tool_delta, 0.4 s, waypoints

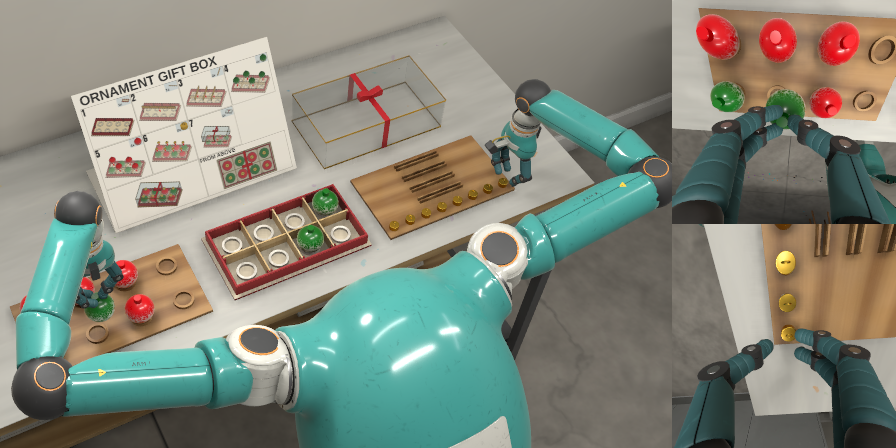R 455 1492 1327, -1 100 2, -46 -2 89, 23, tips 0 -21 145, 12 20 146, -12 19 146. L -363 1413 929, -3 100 -1, 88 3 47, 4, tips 0 12 145, 12 -10 147, -12 -8 146. Base. Camera 1543, 4 79 62, 100 -5 0

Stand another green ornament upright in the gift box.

R500500501500500500499t500500500i500500500m500501500 L517580465500500500496t500491496i500508497m500507497 B500500500
